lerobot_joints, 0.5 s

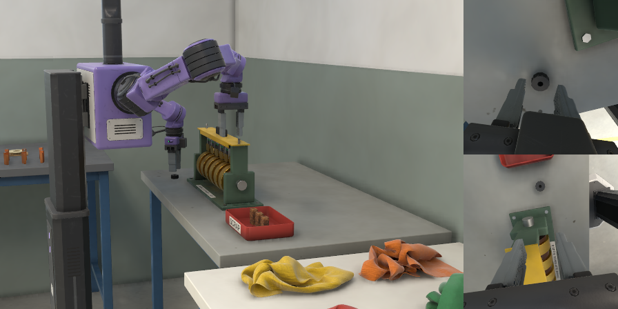R joints 140 63 54 133 -37 -100 6, 365 -213 1067, 0 1 -100, -100 7 0, 44. L joints 127 84 27 134 -83 -81 40, 339 311 864, 0 0 -100, -56 -83 0, 44. Torso joints 779. Base. Camera -384 -2103 1356, 36 92 -17, 93 -37 0
{"right_j1.pos": 140.2, "right_j2.pos": 63.2, "right_j3.pos": 53.7, "right_j4.pos": 132.8, "right_j5.pos": -37.0, "right_j6.pos": -100.2, "right_j7.pos": 6.1, "right_grip.pos": 47, "left_j1.pos": 126.7, "left_j2.pos": 83.8, "left_j3.pos": 27.5, "left_j4.pos": 133.6, "left_j5.pos": -82.5, "left_j6.pos": -81.5, "left_j7.pos": 39.9, "left_grip.pos": 46, "t1.pos": 779.4, "forward.pos": 0.0, "left.pos": 0.0, "turn_left.pos": 0.0}

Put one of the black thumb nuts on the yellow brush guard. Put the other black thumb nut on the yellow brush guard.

{"right_j1.pos": 130.2, "right_j2.pos": 74.5, "right_j3.pos": 42.8, "right_j4.pos": 137.1, "right_j5.pos": -61.5, "right_j6.pos": -92.4, "right_j7.pos": -0.4, "right_grip.pos": 47, "left_j1.pos": 126.7, "left_j2.pos": 83.8, "left_j3.pos": 27.4, "left_j4.pos": 133.6, "left_j5.pos": -82.6, "left_j6.pos": -81.5, "left_j7.pos": 40.0, "left_grip.pos": 46, "t1.pos": 779.4, "forward.pos": 0.0, "left.pos": 0.0, "turn_left.pos": 0.0}
